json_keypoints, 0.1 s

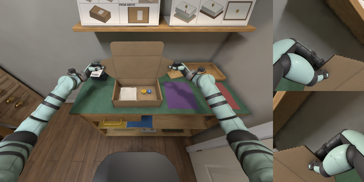R 615 -202 196, 15 99 0, 99 -15 0, 0, tips 13 33 104, 16 42 105, 4 44 105. L 611 199 195, 18 -98 0, -98 -18 0, 0, tips 13 -33 104, 20 -42 106, 4 -45 104. Base. Head 0 43. Camera 155 0 537, 62 0 -79, 0 -100 0
{"right": {"points": [597.9, -320.5, 195.9, 605.6, -200.4, 195.5, 625.4, -203.3, 195.5], "thumb": [12.7, 32.6, 104.1], "index": [16.0, 42.4, 105.1], "middle": [3.6, 43.7, 105.2]}, "left": {"points": [588.8, 317.0, 195.0, 601.0, 197.2, 195.1, 620.6, 200.9, 195.1], "thumb": [13.1, -33.1, 103.8], "index": [20.0, -42.5, 105.5], "middle": [3.9, -44.5, 104.3]}, "base": [0.0, 0.0, 0.000], "head": [-0.002, 0.751]}

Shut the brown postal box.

{"right": {"points": [581.1, -318.1, 195.3, 602.3, -199.6, 194.9, 621.7, -204.7, 194.9], "thumb": [16.0, 51.7, 96.1], "index": [16.5, 29.0, 98.9], "middle": [4.1, 38.0, 102.0]}, "left": {"points": [575.9, 313.9, 195.4, 599.4, 195.8, 195.5, 618.7, 201.3, 195.5], "thumb": [14.7, -51.1, 95.7], "index": [15.9, -28.5, 98.9], "middle": [4.3, -40.1, 102.2]}, "base": [0.0, -0.1, 0.000], "head": [-0.003, 0.751]}
